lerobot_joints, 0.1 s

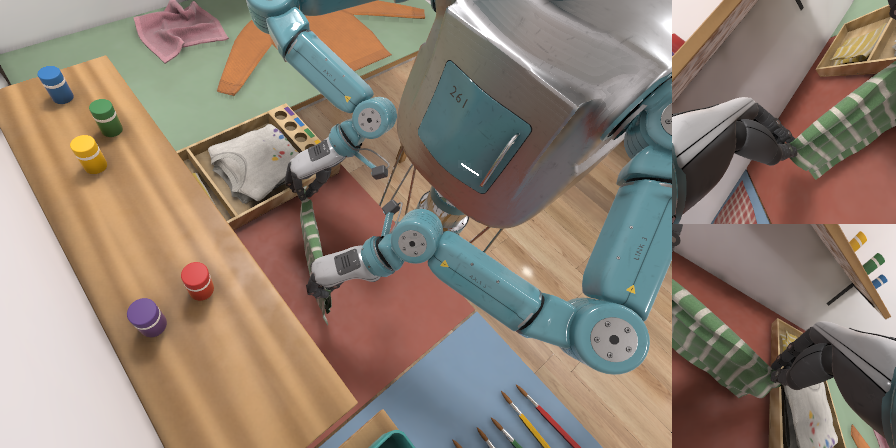R joints 85 29 -112 128 34 -102 130, 400 -137 163, 8 -4 -100, 90 -42 8, 0, tips 15 38 125, 22 51 126, 4 51 126. L joints 60 32 -75 109 28 -67 53, 491 57 162, 8 -3 -100, -90 42 -8, 0, tips 16 -39 125, 23 -51 126, 5 -49 124. Torso joints 352. Base. Camera 715 248 866, -39 -35 -85, -79 61 11
{"right_j1.pos": 85.3, "right_j2.pos": 29.0, "right_j3.pos": -112.1, "right_j4.pos": 128.1, "right_j5.pos": 33.8, "right_j6.pos": -102.4, "right_j7.pos": 129.8, "right_grip.pos": 0, "right_thumb_x.pos": 14.9, "right_thumb_y.pos": 38.0, "right_thumb_z.pos": 124.9, "right_index_x.pos": 22.0, "right_index_y.pos": 50.8, "right_index_z.pos": 125.6, "right_middle_x.pos": 4.2, "right_middle_y.pos": 51.3, "right_middle_z.pos": 125.6, "left_j1.pos": 60.2, "left_j2.pos": 32.1, "left_j3.pos": -75.4, "left_j4.pos": 109.2, "left_j5.pos": 28.3, "left_j6.pos": -67.1, "left_j7.pos": 52.6, "left_grip.pos": 0, "left_thumb_x.pos": 15.7, "left_thumb_y.pos": -39.3, "left_thumb_z.pos": 124.6, "left_index_x.pos": 22.5, "left_index_y.pos": -51.2, "left_index_z.pos": 125.8, "left_middle_x.pos": 5.3, "left_middle_y.pos": -49.0, "left_middle_z.pos": 124.3, "t1.pos": 351.6, "forward.pos": 0.0, "left.pos": 0.0, "turn_left.pos": 0.0}

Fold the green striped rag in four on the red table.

{"right_j1.pos": 85.6, "right_j2.pos": 28.9, "right_j3.pos": -114.4, "right_j4.pos": 126.8, "right_j5.pos": 29.3, "right_j6.pos": -103.3, "right_j7.pos": 129.9, "right_grip.pos": 0, "right_thumb_x.pos": 18.2, "right_thumb_y.pos": 69.6, "right_thumb_z.pos": 110.2, "right_index_x.pos": 19.5, "right_index_y.pos": 31.9, "right_index_z.pos": 116.5, "right_middle_x.pos": 5.0, "right_middle_y.pos": 41.4, "right_middle_z.pos": 119.5, "left_j1.pos": 58.5, "left_j2.pos": 31.3, "left_j3.pos": -75.2, "left_j4.pos": 107.5, "left_j5.pos": 22.4, "left_j6.pos": -62.7, "left_j7.pos": 54.2, "left_grip.pos": 0, "left_thumb_x.pos": 18.8, "left_thumb_y.pos": -68.9, "left_thumb_z.pos": 110.2, "left_index_x.pos": 18.5, "left_index_y.pos": -31.1, "left_index_z.pos": 115.6, "left_middle_x.pos": 5.2, "left_middle_y.pos": -42.6, "left_middle_z.pos": 120.7, "t1.pos": 352.4, "forward.pos": 0.0, "left.pos": 0.0, "turn_left.pos": 0.0}
